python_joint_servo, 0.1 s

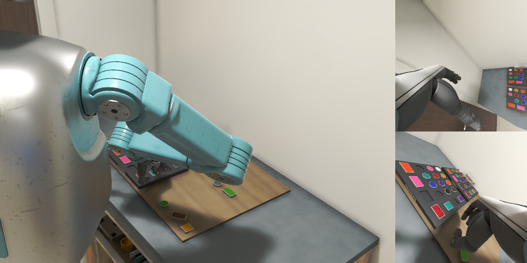R joints 27 46 -70 123 1 -96 103, 350 -230 55, 2 -1 -100, 83 -55 2, 15, tips 17 26 107, 17 68 108, 6 44 74. L joints 117 1 -59 70 66 -113 60, 473 -8 598, 0 0 -100, -100 0 0, 96, tips 15 12 123, 21 -106 124, 4 -106 125. Torso joints 437. Base. Camera -668 -440 830, 86 7 -51, 10 -99 3
right.servo_j([0.475, 0.801, -1.222, 2.155, 0.012, -1.684, 1.795])
right.gripper.move(0.015)
right.move_thumb(0.017, 0.026, 0.107)
right.move_index(0.017, 0.068, 0.108)
right.move_middle(0.006, 0.044, 0.074)
left.servo_j([2.039, 0.017, -1.033, 1.221, 1.148, -1.971, 1.056])
left.gripper.move(0.096)
left.move_thumb(0.015, 0.012, 0.123)
left.move_index(0.021, -0.106, 0.124)
left.move_middle(0.004, -0.106, 0.125)
torso.move(0.437)
base.move(0.000, 0.000, 0.000)

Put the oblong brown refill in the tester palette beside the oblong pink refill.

right.servo_j([0.397, 1.050, -1.283, 2.286, -0.041, -1.464, 1.782])
left.servo_j([2.040, 0.017, -1.033, 1.221, 1.149, -1.972, 1.055])
